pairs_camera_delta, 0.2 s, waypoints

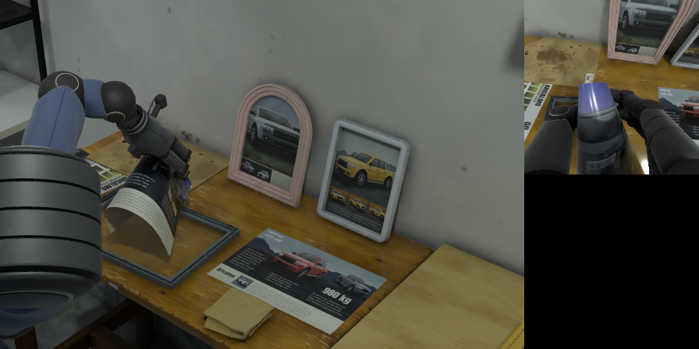R -184 -21 1835, 33 43 84, 83 29 -48, 0, tips 0 -15 175, 15 0 177, -15 16 176. Camera 1064, 1 -85 -52

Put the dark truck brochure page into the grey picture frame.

position x=-10 y=+15 z=+29 rotation rx=-6.2 ry=-2.7 rz=+3.3 grip=-1 thumb thumb_x=+0 thumb_y=+9 thumb_z=-4 index index_x=+0 index_y=-8 index_z=-4 middle middle_x=+0 middle_y=-4 middle_z=-1
